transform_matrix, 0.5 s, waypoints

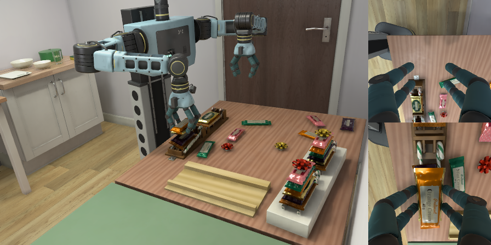R 451 -281 87, 0 0 -100, 97 26 0, 40, tips 18 -28 131, 19 28 131, -19 28 131, -19 -28 131. L 403 140 170, 0 0 -100, 97 24 0, 53, tips 18 34 131, 19 -35 131, -19 -35 131, -19 34 131. Base. Camera 1193 -928 544, -69 60 -41, 68 72 -8
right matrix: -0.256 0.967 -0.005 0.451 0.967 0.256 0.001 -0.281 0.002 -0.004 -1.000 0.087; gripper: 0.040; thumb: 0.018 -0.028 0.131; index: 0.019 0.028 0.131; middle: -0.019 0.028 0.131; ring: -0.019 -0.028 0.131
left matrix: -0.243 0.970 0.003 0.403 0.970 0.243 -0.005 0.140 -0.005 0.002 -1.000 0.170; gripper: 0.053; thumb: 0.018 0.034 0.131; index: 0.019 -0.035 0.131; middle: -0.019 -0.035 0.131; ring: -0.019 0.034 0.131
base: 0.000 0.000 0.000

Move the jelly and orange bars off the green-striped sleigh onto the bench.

right matrix: -0.256 0.967 0.009 0.497 0.967 0.256 -0.007 -0.392 -0.009 0.007 -1.000 0.079; gripper: 0.025; thumb: 0.018 -0.019 0.128; index: 0.019 0.015 0.127; middle: -0.019 0.015 0.127; ring: -0.019 -0.016 0.127
left matrix: -0.243 0.970 0.003 0.403 0.970 0.243 -0.004 0.140 -0.005 0.002 -1.000 0.170; thumb: 0.019 0.034 0.131; ring: -0.019 0.035 0.131
